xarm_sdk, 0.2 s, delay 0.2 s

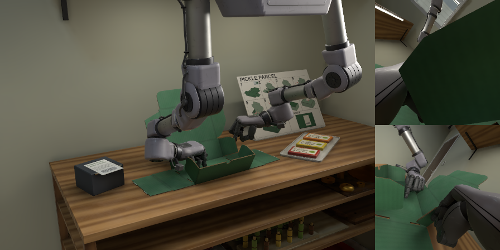R 331 -151 62, 21 52 -83, 38 74 56, 0, tips 21 44 80, 20 47 124, 5 44 74, -11 40 66, -27 37 60. L 297 22 12, 17 -53 -83, 1 84 -54, 0, tips 21 -44 80, 21 -50 125, 5 -43 74, -11 -40 66, -27 -37 60. Base. Camera -748 745 525, 81 -52 -27, -54 -84 -3
right.set_servo_cartesian([331.2, -151.0, 62.2, 146.1, -2.4, 154.6])
right.set_gripper_position(0)
right.move_thumb(20.8, 44.5, 80.0)
right.move_index(20.4, 46.6, 124.2)
right.move_middle(5.0, 43.5, 74.3)
right.move_ring(-11.3, 39.8, 66.0)
right.move_little(-27.0, 37.2, 59.8)
left.set_servo_cartesian([297.1, 22.0, 12.3, -147.2, 8.6, -175.2])
left.set_gripper_position(0)
left.move_thumb(21.1, -43.9, 80.3)
left.move_index(20.7, -50.1, 125.4)
left.move_middle(5.0, -43.3, 74.2)
left.move_ring(-11.3, -39.8, 66.1)
left.move_little(-26.9, -37.1, 60.0)
base.move(0.0, 0.0, 0.0)

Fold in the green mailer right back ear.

right.set_servo_cartesian([322.5, -103.8, 58.5, 144.1, 12.2, 155.8])
right.move_thumb(20.8, 44.6, 79.8)
right.move_index(20.4, 47.9, 124.4)
right.move_middle(5.0, 43.5, 74.2)
right.move_ring(-11.2, 39.8, 65.9)
right.move_little(-26.9, 37.2, 59.7)
left.set_servo_cartesian([294.8, 21.8, 5.6, -147.8, 8.5, -175.3])
left.move_thumb(21.1, -44.0, 79.9)
left.move_index(20.6, -50.3, 125.1)
left.move_middle(5.0, -43.9, 73.9)
left.move_ring(-11.1, -39.8, 66.0)
left.move_little(-26.9, -37.3, 60.3)
